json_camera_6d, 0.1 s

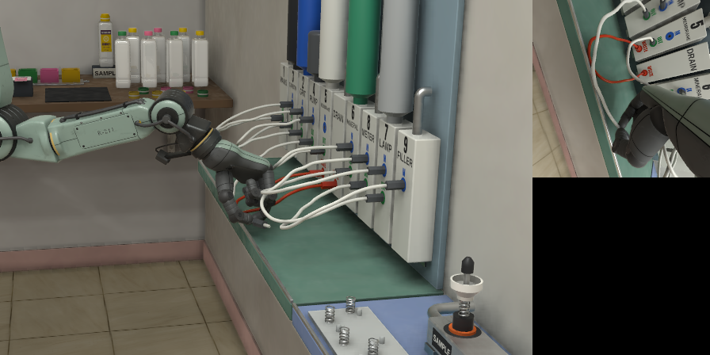R -20 86 1666, 27 94 -18, 81 -13 57, 0, tips 22 44 130, 25 62 131, 8 53 79, -13 50 71. Camera 552, 2 -96 -26
{"arm": {"position": [-0.020, 0.086, 1.666], "rotation": [-0.512, 0.303, 0.804, 0.815, -0.126, 0.566], "gripper": 0.000, "thumb": [0.022, 0.044, 0.130], "index": [0.025, 0.062, 0.131], "middle": [0.008, 0.053, 0.079], "ring": [-0.013, 0.050, 0.071]}}

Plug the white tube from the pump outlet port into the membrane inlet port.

{"arm": {"position": [-0.038, 0.084, 1.668], "rotation": [-0.531, 0.459, 0.712, 0.763, -0.108, 0.638], "gripper": 0.000, "thumb": [0.023, 0.052, 0.125], "index": [0.027, 0.053, 0.126], "middle": [0.008, 0.054, 0.076], "ring": [-0.013, 0.051, 0.068]}}
